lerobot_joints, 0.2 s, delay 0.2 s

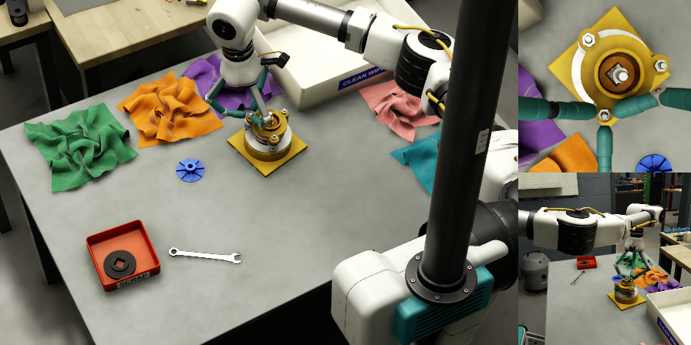R joints 89 17 -80 56 -105 98 94, 674 -71 62, -13 -13 -98, -57 82 -3, 17, tips 0 -15 167, 13 7 168, -13 8 168. Torso joints 195. Base. Camera -283 482 1468, 49 -30 -82, -45 -89 6
{"j1.pos": 89.0, "j2.pos": 16.8, "j3.pos": -80.2, "j4.pos": 56.5, "j5.pos": -105.0, "j6.pos": 98.2, "j7.pos": 94.3, "grip.pos": 10, "thumb_x.pos": 0.0, "thumb_y.pos": -15.1, "thumb_z.pos": 167.2, "index_x.pos": 13.4, "index_y.pos": 7.3, "index_z.pos": 167.7, "middle_x.pos": -12.9, "middle_y.pos": 7.6, "middle_z.pos": 167.7, "t1.pos": 195.2, "forward.pos": 0.0, "left.pos": 0.0, "turn_left.pos": 0.0}

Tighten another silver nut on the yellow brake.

{"j1.pos": 88.8, "j2.pos": 16.7, "j3.pos": -80.4, "j4.pos": 56.2, "j5.pos": -105.2, "j6.pos": 97.8, "j7.pos": 93.0, "grip.pos": 10, "thumb_x.pos": 0.0, "thumb_y.pos": -15.0, "thumb_z.pos": 166.7, "index_x.pos": 13.6, "index_y.pos": 7.3, "index_z.pos": 167.8, "middle_x.pos": -12.7, "middle_y.pos": 7.5, "middle_z.pos": 167.9, "t1.pos": 195.2, "forward.pos": 0.0, "left.pos": 0.1, "turn_left.pos": 0.0}
